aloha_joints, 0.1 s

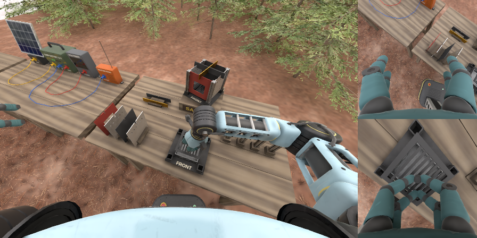R joints 62 35 -79 126 -118 96 -29, 352 -59 101, 11 5 -99, 42 -91 0, 8, tips 19 -12 131, 19 13 131, -19 5 130, -19 -6 130. L joints 105 131 -54 141 -75 94 -59, 271 442 381, 58 14 -80, 32 -95 5, 112, tips 19 66 131, 19 -66 131, -19 -66 131, -19 66 131. Torso joints 705. Base. Camera 126 2 596, 60 0 -80, 1 -100 0
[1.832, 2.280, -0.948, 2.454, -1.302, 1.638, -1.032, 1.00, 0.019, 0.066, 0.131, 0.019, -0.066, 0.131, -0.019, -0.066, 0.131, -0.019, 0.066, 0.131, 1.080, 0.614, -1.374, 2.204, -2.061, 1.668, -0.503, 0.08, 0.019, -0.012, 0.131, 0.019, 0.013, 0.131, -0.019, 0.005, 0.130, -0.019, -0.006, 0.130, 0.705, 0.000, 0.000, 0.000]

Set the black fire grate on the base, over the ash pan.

[1.833, 2.281, -0.949, 2.454, -1.302, 1.637, -1.033, 1.00, 0.019, 0.066, 0.131, 0.019, -0.066, 0.131, -0.019, -0.066, 0.131, -0.019, 0.066, 0.131, 1.049, 0.618, -1.409, 2.190, -2.116, 1.625, -0.509, 0.00, 0.019, -0.002, 0.127, 0.019, -0.004, 0.124, -0.019, -0.009, 0.123, -0.019, 0.009, 0.123, 0.705, 0.000, 0.000, 0.000]
